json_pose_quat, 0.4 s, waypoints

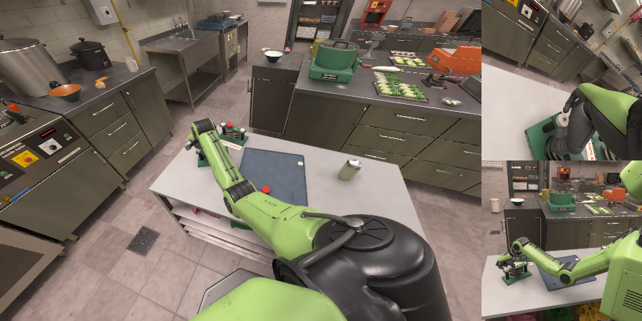R 703 -125 77, 3 -11 -99, 97 24 1, 19, tips 17 23 107, 17 71 108, 6 43 74, -10 40 66. Head -28 49. Camera 119 -37 633, 58 -31 -75, -48 -88 0
{"arm": {"position": [0.703, -0.125, 0.077], "rotation": [0.047, 0.616, 0.786, -0.033], "gripper": 0.019, "thumb": [0.017, 0.023, 0.107], "index": [0.017, 0.071, 0.108], "middle": [0.006, 0.043, 0.074], "ring": [-0.010, 0.040, 0.066]}, "head": [-0.495, 0.847]}

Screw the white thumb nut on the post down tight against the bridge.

{"arm": {"position": [0.705, -0.126, 0.077], "rotation": [0.143, 0.498, 0.852, -0.080], "gripper": 0.011, "thumb": [0.018, 0.028, 0.107], "index": [0.017, 0.065, 0.108]}}
